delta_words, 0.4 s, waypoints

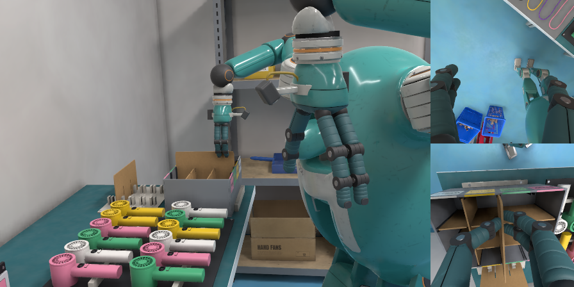R 6 343 1352, -4 99 -10, -16 -11 -98, 0, tips 0 -7 144, 12 6 146, -12 6 146. L 123 181 560, 0 100 0, -34 0 94, 126, tips 0 75 145, 12 -74 147, -12 -74 147. Base. Camera 497, -1 23 97, 100 5 0

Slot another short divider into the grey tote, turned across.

R down 46 away 1 tipaway 0 open 1t500527484i500476486m500475486 L right 0
